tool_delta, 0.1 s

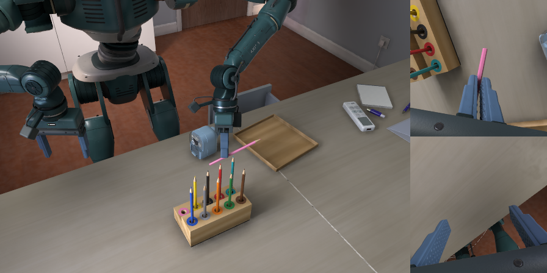R -339 593 635, -1 100 1, -100 -1 1, 84. L 54 675 720, 1 91 -40, 11 40 91, 6. Base. Camera 762, 0 65 76, 100 0 0

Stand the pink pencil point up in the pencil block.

R500500500 L526475502501491517494 B500500500
